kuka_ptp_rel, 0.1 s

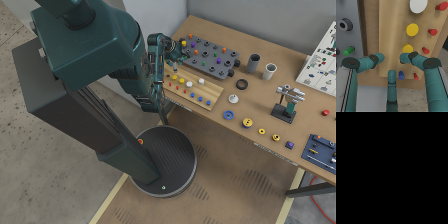R joints -52 1 124 -29 -95 -142, 324 224 72, 1 1 -100, -100 -5 -1, 35, tips 0 -26 152, 22 13 152, -22 13 152. Torso joints 680. Base. Camera 44 -425 981, 11 43 -90, 86 -49 -13

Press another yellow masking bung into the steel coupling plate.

PTP_REL {A1 -0.66, A2 -1.87, A3 0.76, A4 -0.92, A5 0.69, A6 1.25}
GRIP(35.3)
